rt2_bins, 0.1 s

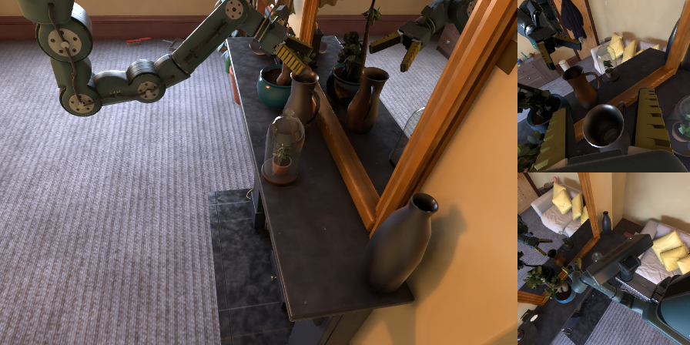R 585 43 1473, 82 -35 -45, -40 -92 0, 92. Base. Camera 273 -808 1936, 16 68 -72, 98 -17 6

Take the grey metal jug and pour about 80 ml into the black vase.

0 127 129 127 127 127 129 39 128 128 128
